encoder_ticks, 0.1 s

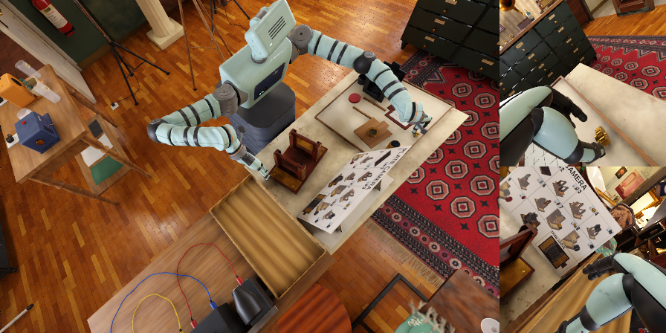R joints 111 120 -74 130 -103 74 -170, 458 -342 254, 0 0 -100, 99 17 0, 81, tips 13 -10 103, 18 89 104, 3 90 105. L joints 92 42 -67 44 77 -102 140, 752 337 52, 17 -3 -98, -18 -98 0, 23, tips 12 -15 105, 13 -64 105, 5 -37 63. Torso joints 110. Base. Camera 800 -466 1037, -43 13 -89, 64 74 -20
3306,3410,1210,3532,874,2886,119,81,13,-10,103,18,89,104,3,90,105,3093,2526,1291,2554,2922,884,3641,23,12,-15,105,13,-64,105,5,-37,63,110,0,0,2048

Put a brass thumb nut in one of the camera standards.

3306,3410,1210,3533,874,2886,119,81,13,-10,103,18,89,104,3,90,105,3094,2488,1284,2477,2901,937,3545,23,13,-15,105,12,-64,106,5,-37,62,110,0,0,2048
